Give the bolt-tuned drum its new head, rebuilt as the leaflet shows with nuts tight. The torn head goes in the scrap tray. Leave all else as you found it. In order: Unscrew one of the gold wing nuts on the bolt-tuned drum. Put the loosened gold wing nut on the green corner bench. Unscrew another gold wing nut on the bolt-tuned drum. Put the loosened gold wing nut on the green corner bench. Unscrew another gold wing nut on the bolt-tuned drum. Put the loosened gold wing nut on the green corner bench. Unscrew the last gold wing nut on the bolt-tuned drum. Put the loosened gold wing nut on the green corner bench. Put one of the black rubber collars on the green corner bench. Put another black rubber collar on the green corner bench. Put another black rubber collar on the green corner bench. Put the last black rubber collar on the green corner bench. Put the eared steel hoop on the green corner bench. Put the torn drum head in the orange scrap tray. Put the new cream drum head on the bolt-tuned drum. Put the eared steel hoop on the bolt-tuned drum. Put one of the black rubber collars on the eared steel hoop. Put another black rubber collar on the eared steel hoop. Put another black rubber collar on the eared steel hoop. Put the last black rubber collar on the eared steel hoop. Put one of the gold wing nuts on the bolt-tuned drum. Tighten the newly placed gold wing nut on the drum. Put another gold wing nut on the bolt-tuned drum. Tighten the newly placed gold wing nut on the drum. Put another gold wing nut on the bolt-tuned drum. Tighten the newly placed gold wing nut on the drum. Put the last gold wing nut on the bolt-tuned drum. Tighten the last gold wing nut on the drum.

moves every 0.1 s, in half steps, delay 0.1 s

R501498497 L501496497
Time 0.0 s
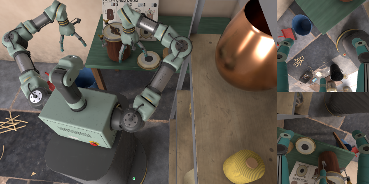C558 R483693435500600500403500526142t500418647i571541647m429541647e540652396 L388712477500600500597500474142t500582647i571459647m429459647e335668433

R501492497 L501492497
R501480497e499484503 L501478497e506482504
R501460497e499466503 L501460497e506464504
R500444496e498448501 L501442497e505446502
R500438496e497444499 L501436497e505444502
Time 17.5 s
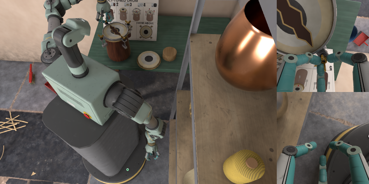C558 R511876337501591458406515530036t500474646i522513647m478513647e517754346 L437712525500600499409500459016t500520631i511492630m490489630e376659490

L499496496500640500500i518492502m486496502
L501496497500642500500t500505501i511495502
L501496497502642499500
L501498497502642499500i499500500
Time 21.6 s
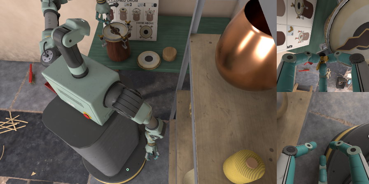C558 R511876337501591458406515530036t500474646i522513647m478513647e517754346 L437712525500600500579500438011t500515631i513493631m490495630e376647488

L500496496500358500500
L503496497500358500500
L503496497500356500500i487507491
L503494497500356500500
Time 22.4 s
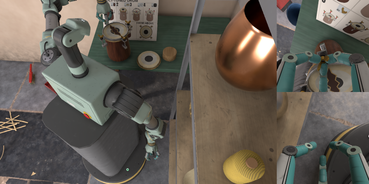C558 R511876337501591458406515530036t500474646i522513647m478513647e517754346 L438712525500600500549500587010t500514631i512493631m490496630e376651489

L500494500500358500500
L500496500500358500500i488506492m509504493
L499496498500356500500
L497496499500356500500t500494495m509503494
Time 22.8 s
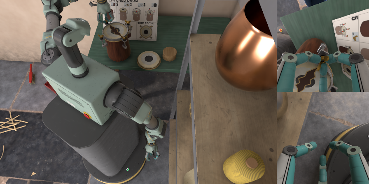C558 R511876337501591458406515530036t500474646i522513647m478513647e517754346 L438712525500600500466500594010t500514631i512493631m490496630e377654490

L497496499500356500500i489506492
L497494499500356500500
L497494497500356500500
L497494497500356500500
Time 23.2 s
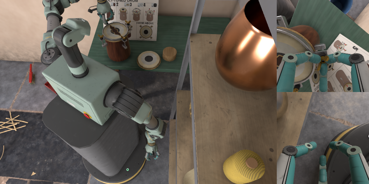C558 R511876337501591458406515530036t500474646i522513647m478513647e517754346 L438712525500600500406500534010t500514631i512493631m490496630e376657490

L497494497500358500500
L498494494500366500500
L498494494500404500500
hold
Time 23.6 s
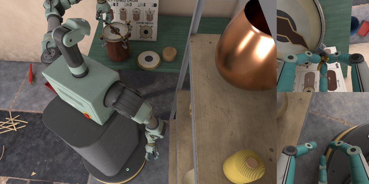C558 R511876337501591458406515530036t500474646i522513647m478513647e517754346 L437712526500600500412500453010t500514631i512493631m490496630e376660491

hold
hold
hold
L500496496500504500500t500497498i494503496m505502497
L500496494500506500500t500501500i499500500m501500500
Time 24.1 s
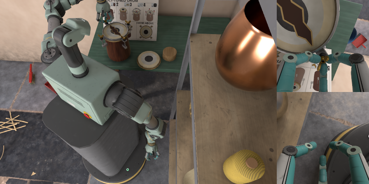C558 R511876337501591458406515530036t500474646i522513647m478513647e517754346 L437712526501600500418500442010t500514631i512493631m490496630e376660491

L500496494500508500500t500502500i501499500m499499500
L502496493501518502500t500503500i503499500m497499500
L502496493501556502500t500504500i503499500m497498500
L502496495500600500500t500509501i507497500m492495500
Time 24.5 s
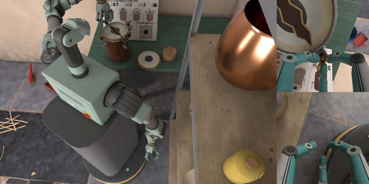C558 R511876337502591458406515530036t500474646i522513647m478513647e517754346 L437711525500600500415500448015t500517631i514492632m487494631e376660491

L501496497500632500500t500513502i511494501m485490501
L501496497500644500500m485488501
L501498497500646500500m487488501
L501496497500646500500t500502499i503498500m495494500
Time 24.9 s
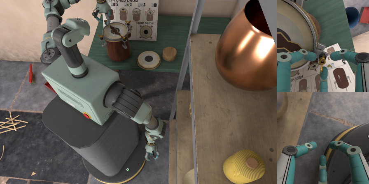C558 R511876337502591458406515530036t500474646i522513647m478513647e517754346 L437711525500600500402500522042t500529633i524486633m473485632e376657490

L499498498500646500500t500500499m501500500
L499496498502646499500m504503501
L499498498500644500500
L501496497500644500500
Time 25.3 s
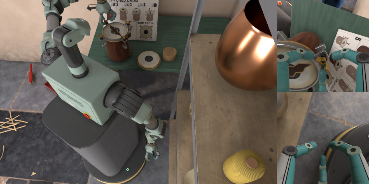C558 R511876337501591458406515530036t500474646i522513647m478513647e517754346 L437711525500600500454500589045t500530632i526485633m472483633e376654490

L501496497500644500500
L500496496500646500500
L499496496500646500500
L499496496500646500500
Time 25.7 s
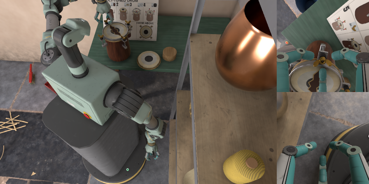C558 R511876337501591458406515530036t500474646i522513647m478513647e517754346 L437711525499600500539500592044t500530632i526485633m473484633e377651489

L499496498500646500500
L501498497500646500500
L501498497500646500500
L499496498499644498500
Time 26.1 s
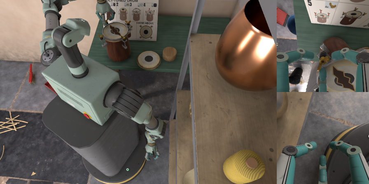C558 R511876337501591458406515530036t500474646i522513647m478513647e517754346 L437711525499600500596501529044t500530632i526485633m474485633e377649489

L499496496499644498500
L499496498500644500500
L499496496500646500500
L499498498500646500500
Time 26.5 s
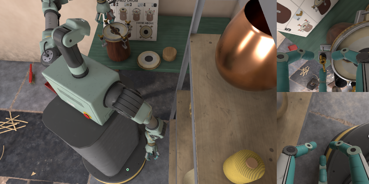C558 R511876337501591458406515530036t500474646i522513647m478513647e517754346 L437711525500600500584500445044t500530632i526485633m474485633e377647488

L499498498500646500500
L499498498500638500500
L501496497500596500500
L500496496500550500500
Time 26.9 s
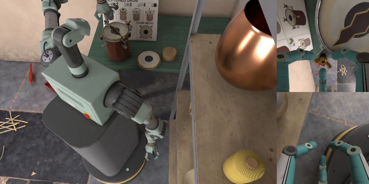C558 R511876337501591458406515530036t500474646i522513647m478513647e517754346 L437711525500600500513500401044t500530632i526485633m474485633e377645488

hold
hold
hold
L501498497500506500500t500494500i493504500m508505500
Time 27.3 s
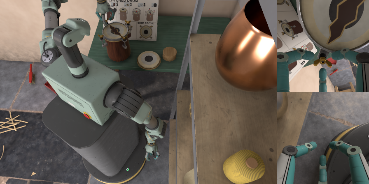C558 R511876337501591458406515530036t500474646i522513647m478513647e517754346 L437711525500600500500500400044t500530632i526485633m474485633e377645488

L502498499499514498500t500491500i490506500m511506500
L502498499499520498500t500488500i490506500m511506499
Lt500490500i490506500m510506499
L499498498500468500500t500492500i495502500m505503500
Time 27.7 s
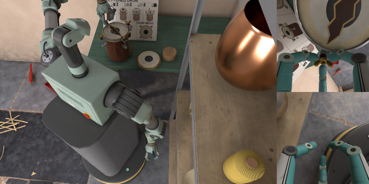C558 R511876337501591458406515530036t500474646i522513647m478513647e517754346 L438712525501600500491500400020t500518632i516491633m485491633e377645488

L499498498500416500500t500499500i496502500m504502500
L499498498500376500500t500498500i500499499m500501500
L497496499500364500500t500500498i495502497m504503497e505502502
L497496499500362500500t500496496i489505493m509506493
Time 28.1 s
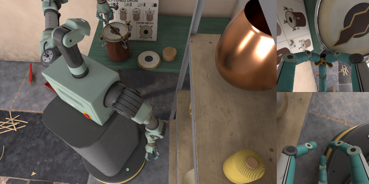C558 R511876337501591458406515530036t500474646i522513647m478513647e517754346 L438712525501600500549500413015t500515632i515493633m487492633e377646488

L497496499501362502500t500493494i484507489m514509489
L497496499501362502500t500492495
L499494496502362499500t500492495i488504492m514508490
L499494496502362499500i488504493m514508490
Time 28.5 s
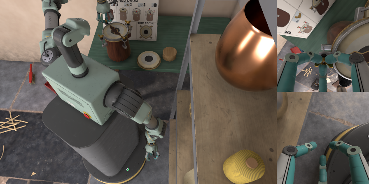C558 R511876337501591458406515530036t500474646i522513647m478513647e517754346 L437712526500600500597500477010t500514631i511496631m488493632e377647489

L499494496502362499500
L499494496500362500500t500493496i488503493
L499494496500360500500i489502493m512508491
L499496496500360500500t500494497i490502494m511508492
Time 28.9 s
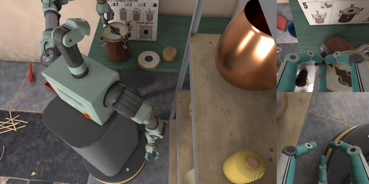C558 R511876337501591458406515530036t500474646i522513647m478513647e517754346 L437712525500600500582500557010t500514631i511497632m488493632e376649489

L499496496500362500500t500496498i492501495m510508493
L499496496500362500500i493501496m509507494
L500496496500362500500t500497498i494500496m508507494
L500496496500360500500t500498499i495499498m506506495
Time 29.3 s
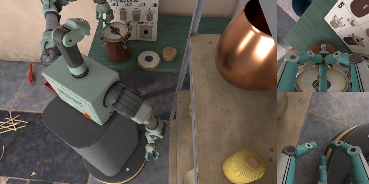C558 R511876337501591458406515530036t500474646i522513647m478513647e517754346 L437711525500600500513500599010t500514631i511496632m488493633e376652489

L500496496501362502500
L500496496501362502500m507506495
L501496497500362500500m507506495
L501496497500362500500
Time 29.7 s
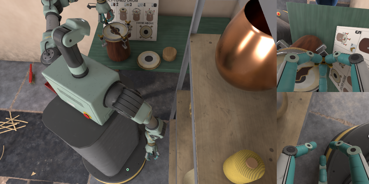C558 R511876337501591458406515530036t500474646i522513647m478513647e517754346 L437711525499600500435500576011t500514632i511496632m488493633e376654490

L501496497500362500500
L501496497500362500500i495499497m506506495
L501496497500360500500
L501496497500360500500i496499498
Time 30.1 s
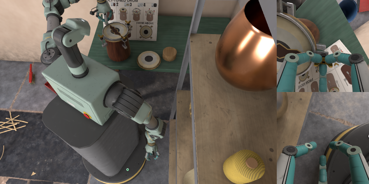C558 R511876337501591458406515530036t500474646i522513647m478513647e517754346 L437711525500600499400500504011t500514632i512496632m487494633e376657490

L502496499500368500500m507506495
L499496498500408500500i495500497m508506494
L499496498
L499496498500486500500t500499499i497498499m505505496
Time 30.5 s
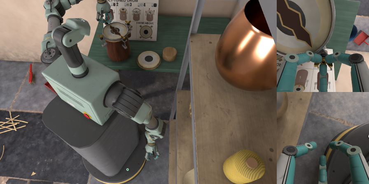C558 R511876337501591458406515530036t500474646i522513647m478513647e517754346 L438711525500600499416500446011t500514632i512496632m488494632e376660491

Li496499499m506505496
Li497498499
Li497499499m505504497
L499496498500504500500t500499500i499500500m502501499
L497496499500506500500t500501500i501500500m499500500
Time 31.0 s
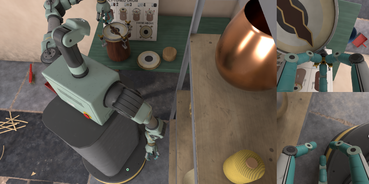C558 R511876337501591458406515530036t500474646i522513647m478513647e517754346 L438711525500600499417500445012t500515632i512496632m488494633e376660491

L497498499500508500500t500502500i502499500m498499500
L496498500502516499500t500504500i503498500m497499500
L497498499502554499500t500505500i504497500m496498500
L497496499500600500500t500513502i512491500m490494500
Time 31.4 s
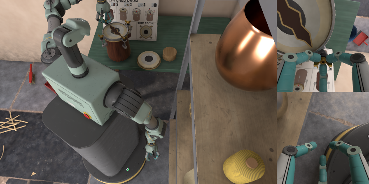C558 R511876337501591458406515530036t500474646i522513647m478513647e517754346 L437711525500600500411500455018t500519632i515494632m485492633e376660490

L500496500500632500500t500516501i511491500m489493500
L502496499500644500500t500515500
L501498497500646500500t500505499
L500496496500646500500t500498499
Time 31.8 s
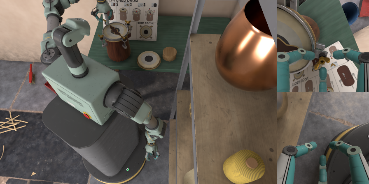C558 R511876337501591458406515530036t500474646i522513647m478513647e517754346 L437711525500600499406500535046t500535633i526486633m475486633e376656490

L499496496500646500500t500495500
L499496496500644500500
L499498498500644500500
L501498497500644500500
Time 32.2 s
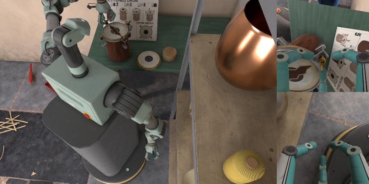C558 R511876337501591458406515530036t500474646i522513647m478513647e517754346 L437711525499600499466500594044t500530633i526485633m474485633e376653490

L501496497500646500500
L500496496500646500500
L499496496500646500500
L499498496500646500500
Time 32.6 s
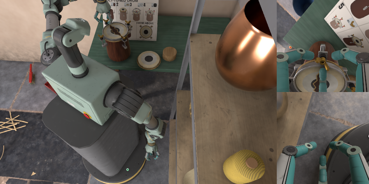C558 R511876337501591458406515530036t500474646i522513647m478513647e517754346 L437711525499600500551501586044t500530633i526485633m474485633e377651489

L499496498502646499500
L501498497500646500500
L501496497500644500500
L501496497500644500500
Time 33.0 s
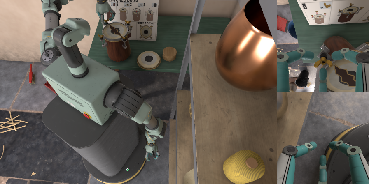C558 R511876337501591458406515530036t500474646i522513647m478513647e517754346 L437711525499600500599501515044t500530633i526485633m474485633e377648489

L499496498500644500500
L499496498500646500500
L499496496500646500500
L499498496500646500500
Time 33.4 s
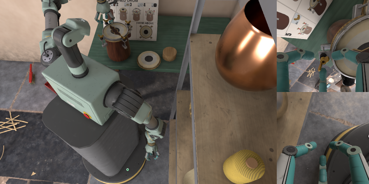C558 R511876337501591458406515530036t500474646i522513647m478513647e517754346 L437711525500600501575501434044t500530633i526485633m474485633e377647488

L499498496500646500500
L499498498500636500500
L501496497500596500500
L501496497500550500500
